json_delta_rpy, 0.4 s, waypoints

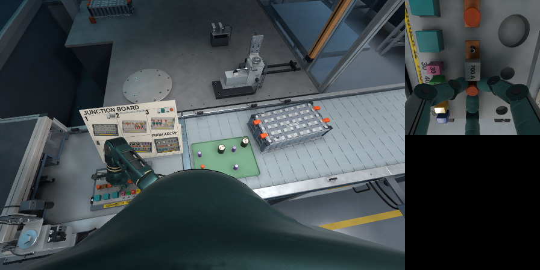R 329 322 56, 0 0 -100, 91 -42 0, 15, tips 0 -16 153, 14 8 153, -14 8 152. Base. Camera 96 -5 855, 50 -4 -87, -8 -100 0

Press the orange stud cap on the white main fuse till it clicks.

{"arm": {"position": {"x": 0.1, "y": 0.0, "z": -0.8}, "rotation": {"roll": 0.1, "pitch": 0.0, "yaw": 0.0}, "grip": 0.00, "thumb": {"thumb_x": 0.0, "thumb_y": 21.5, "thumb_z": -12.6}, "index": {"index_x": -25.7, "index_y": -14.4, "index_z": -18.6}, "middle": {"middle_x": 24.5, "middle_y": -14.3, "middle_z": -17.4}}}
